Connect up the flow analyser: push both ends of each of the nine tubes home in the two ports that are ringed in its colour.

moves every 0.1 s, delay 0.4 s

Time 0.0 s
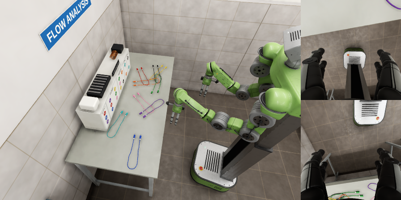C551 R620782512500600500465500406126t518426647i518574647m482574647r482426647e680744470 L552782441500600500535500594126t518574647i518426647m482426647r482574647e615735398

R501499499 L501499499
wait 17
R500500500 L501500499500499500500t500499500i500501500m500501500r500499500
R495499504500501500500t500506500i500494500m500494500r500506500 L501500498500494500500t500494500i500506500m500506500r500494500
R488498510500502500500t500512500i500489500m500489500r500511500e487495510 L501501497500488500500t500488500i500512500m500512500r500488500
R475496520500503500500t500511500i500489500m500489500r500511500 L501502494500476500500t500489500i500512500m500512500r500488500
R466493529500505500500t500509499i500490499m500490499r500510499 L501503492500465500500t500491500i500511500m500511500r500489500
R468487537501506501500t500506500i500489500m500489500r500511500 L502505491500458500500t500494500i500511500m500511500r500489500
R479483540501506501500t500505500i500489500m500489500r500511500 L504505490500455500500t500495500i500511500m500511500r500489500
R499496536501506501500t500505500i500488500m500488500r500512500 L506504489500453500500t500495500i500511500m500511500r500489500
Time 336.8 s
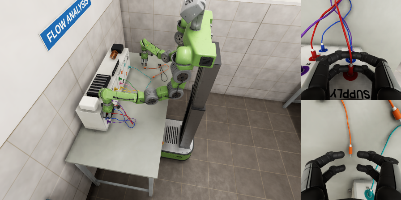C551 R485803626500600500491500400027t518479631i518521631m482521630r482479630e541738572 L423778439492600502486501401000t517505630i518496630m482489629r482511629e504730446

R512518498 Lt501501496i500505492m500509494r500491494
R515525498500501500500 L504499499t501514501i500485500m500492501r500508501
R514531498 L509495498t500516502i500481501m500489502r500511502
R511530499 L516489497i500480502m500489502r500511502
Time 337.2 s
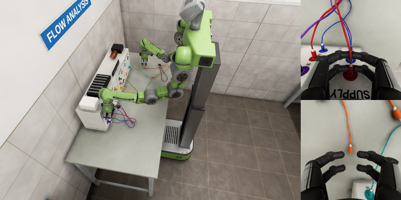C551 R486805626500600500491500400027t518479631i518521631m482521630r482479630e542739571 L423778439492600502487501401000t517505630i518496630m482489629r482511629e504730446

R507524499 L531485494500499500500t500505501i500489501m500493501r500507501
R503516499 L545486490500498498500i500498500m500498500r500502500
R501507500 L554489481500494495500m500501500r500499500
L554493470499491492500
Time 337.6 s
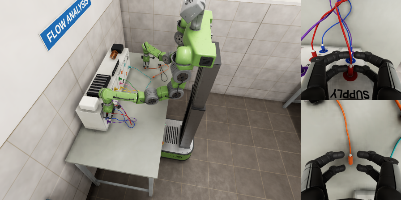C551 R491816625500600500490500401027t518479631i518521631m482521630r482479630e544743570 L425777438492600502487501401019t518519631i518483630m482482630r482518630e506730446

L546497457499489493500
L535499447500488496500i500501500
L524501440500488499500
L517502437500488499500
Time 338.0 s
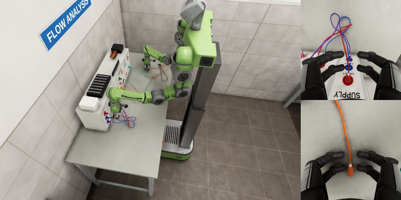C551 R492822625500600500490500401027t518479631i518521631m482521630r482479630e544744570 L444771433495600501493501400027t518521631i518478630m482478631r482522631e521730445

L515503439500488499500
L516503445499489499500
L514503460499492500500
L511503475499495500500
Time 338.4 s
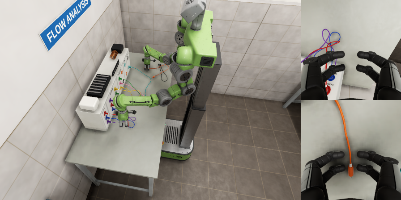C551 R492821625500600500490500401027t518479631i518521631m482521630r482479630e544744570 L457771411499600501509501400026t518521631i518479630m482479631r482521631e525729439

L506502489
L503500497
L501499500
hold
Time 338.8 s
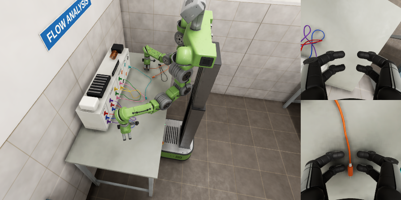C551 R492821625500600500490500401027t518479631i518521631m482521630r482479630e544744570 L462772392500600501522501403026t518521631i518479630m482479631r482521631e524729433

hold
hold
Rt500505500i500495500m500495500r500505500
hold
